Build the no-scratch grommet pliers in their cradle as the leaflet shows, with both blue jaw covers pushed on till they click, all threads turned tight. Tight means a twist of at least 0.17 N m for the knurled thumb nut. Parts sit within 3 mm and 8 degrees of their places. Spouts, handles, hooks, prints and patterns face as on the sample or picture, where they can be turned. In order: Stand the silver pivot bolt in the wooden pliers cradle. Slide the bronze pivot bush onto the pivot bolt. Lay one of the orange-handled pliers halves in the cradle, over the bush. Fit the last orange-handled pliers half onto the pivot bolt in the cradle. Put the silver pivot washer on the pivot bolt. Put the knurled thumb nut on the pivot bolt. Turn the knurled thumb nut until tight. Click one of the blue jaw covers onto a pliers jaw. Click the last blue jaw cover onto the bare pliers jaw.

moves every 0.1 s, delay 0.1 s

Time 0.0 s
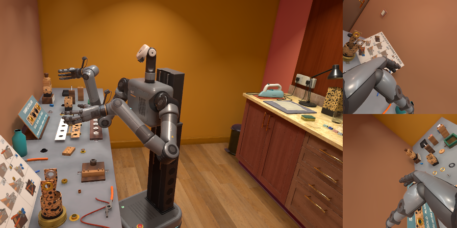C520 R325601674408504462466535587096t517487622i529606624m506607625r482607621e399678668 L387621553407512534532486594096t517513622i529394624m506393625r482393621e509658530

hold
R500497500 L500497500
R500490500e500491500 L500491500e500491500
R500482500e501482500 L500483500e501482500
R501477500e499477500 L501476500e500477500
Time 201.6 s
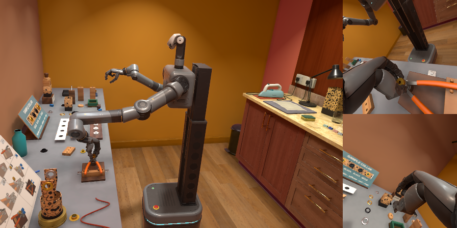C520 R386628761442582500418442501026t516525624i525568624m506568624r487540566e506649789 L409688562500600500459500409018t519470623i525436625m506436624r486457556e471622579

L500498499500497500500t500501500
L500499499500495500500t500502500i500499500m500499500
L501500500500481500500t500502500i500499500m500498500
L501500501500463501500t500504500i500496500m500496500
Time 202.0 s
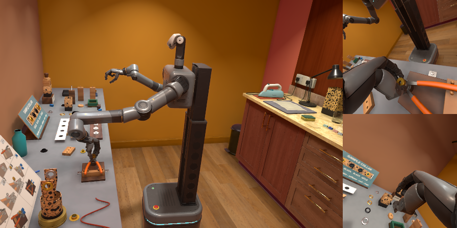C520 R386628761443582500418443501026t516525624i525568624m506568624r487540566e506649789 L408688562500600500467500406022t519472623i525433625m506433625r486457556e476624576

L501500501500454501500t499506500i501494499m500494499r500501505e552517468
L501500500501451500500i500495499m500496499r500503506
L500500501501451500500t499503500i500498500m500498500r500502507
L500500502500452501500r500501505
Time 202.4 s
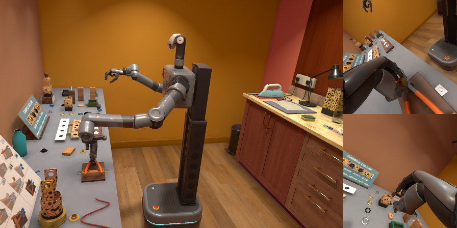C520 R386628761442582500418442501026t516525624i525568624m506568624r487540566e506649789 L409688562501600499534499406033t518477623i526427624m506428624r487459561e498630565

L500500502500460501500t499501500i500501500r500500504
L501500502501472501500
L500500502501485501500
Lr500500501
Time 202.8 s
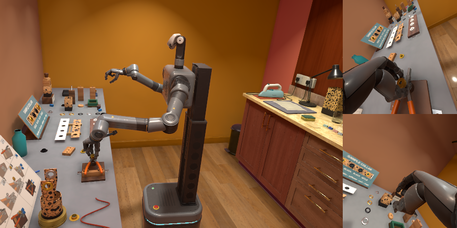C520 R387628761442582500418442501026t516525624i525568624m506568624r487540566e506649789 L409688563501600499574499433034t517478623i526428625m506428625r487460566e510632563

hold
L500500500
Lt500499500i500501500m500502500
L501500500t500493500i499507500m500507500
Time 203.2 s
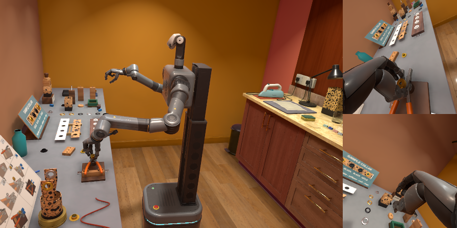C520 R386628761442582500418442501026t516525624i525568624m506568624r487540566e506649789 L409688564500600500577500436034t517478623i526428624m506428625r487460567e512632563

Lt500489500i499511500m500511500
Lt500493499i500503499m500503499r500500499
L500500500t501482494i500507497m500507496r500500497
Lt503469487i499512495m500512493
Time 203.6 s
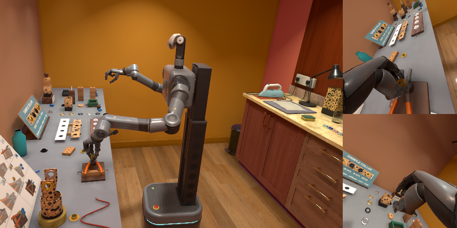C520 R386628761442582500418442501026t516525624i525568624m506568624r487540566e506649789 L409688563500600500577500436020t517472623i525435624m506435624r487460566e512632563

Lt504466485i499516495m500515493r500500497
Lt504466485i499517494m500517493r500500497
R500500501 L499499501500501500500i499518494r500500497
L499500501500514500500r500500497
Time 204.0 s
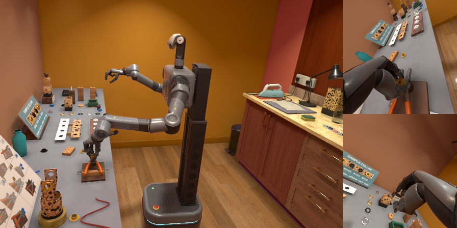C520 R386628761442582500418442501026t516525624i525568624m506568624r487540566e506649789 L409688563500600500577500436017t517470623i525436624m506436623r487460562e512632563

L499500500500531500500r500500497
L499500499500541500500
L499500500500543500500t502467485i499516494m500515493r500499498
L500500500500530500500
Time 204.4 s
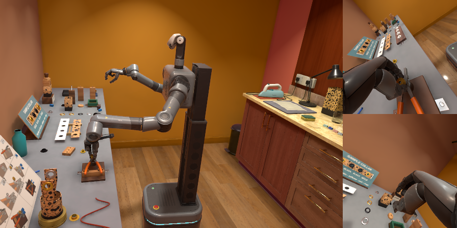C520 R386628761442582500418442501026t516525624i525568624m506568624r487540566e506649789 L409688563500600500534500406017t521470623i525436624m506438623r487460559e496630566

Lt498468486m500513494r500499498
hold
hold
R500500500 L501500500500510499500t497469486m500512495r500498499
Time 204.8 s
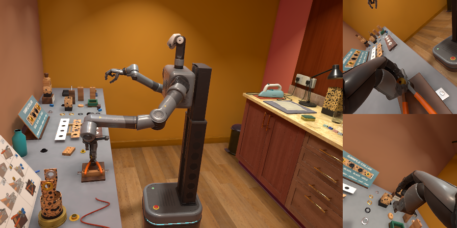C520 R386628761442582500418442501026t516525624i525568624m506568624r487540566e506649789 L409688563499600500524500403017t521470623i525435624m506438623r487459557e493629567

L501500500500517499500
L501500500500513500500t497469487r500499500
Lm500510495
Lt499470488m500509496
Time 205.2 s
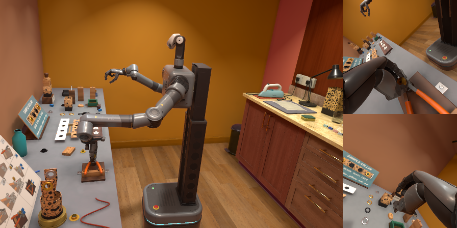C520 R386628762443582500418443501026t516525624i525568624m506568624r487540566e506649789 L408688563499600500509500400017t519469623i525434624m506439623r486457556e488628569

Lt499471488
Lt499478492i499513496m500507497
L502499500500500499500t499492498i500505499m500503499
L502499500500499499500t500501500i500499500m500499500
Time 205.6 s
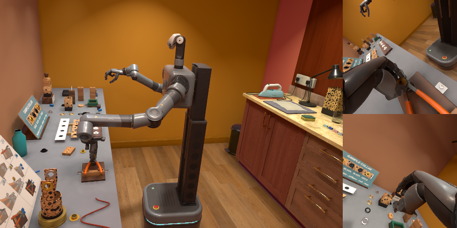C520 R386628761443582500418443501026t516525624i525568624m506568624r487540566e506649789 L408688563500600500509500400018t519470623i525434624m506438623r486457556e488628569

L502499500500498500500t500501500i500499500
L502500500500495500500t500501500i500498500m500498500
L502500500500485500500t500502500i500498500m500498500
L502500501499474500500t499506500i501495500m500493500r500501501e531505486
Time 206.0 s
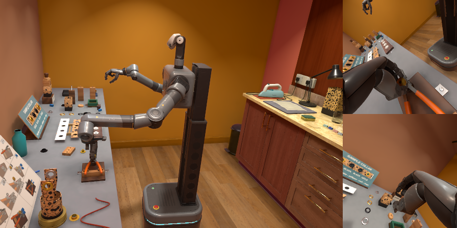C520 R386628761443582500418443501026t516525624i525568624m506568624r487540566e506649789 L409688563500600500521500402023t519473623i526431624m506436624r486457556e492629568

L502500501500469500500t499507500m500491500r500501505
L501499500500471501500t499505500i500498500m500492501r500503507
L499499501500482501500t499502500m500497501r500502507
R500500501 Lr500501505
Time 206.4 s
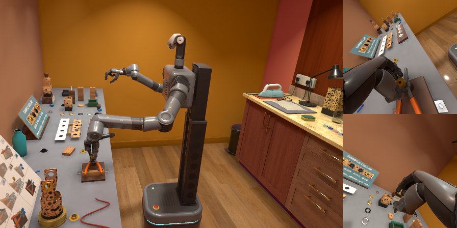C520 R387628761442582500418442501026t516525624i525568624m506568624r487540566e506649789 L409688563500600499556500417035t518479623i526428624m506427624r487460563e504631564

Lr500500503
hold
Lt499498500i500502500m500503500r500500501
Lt500492500i499507500m500508500
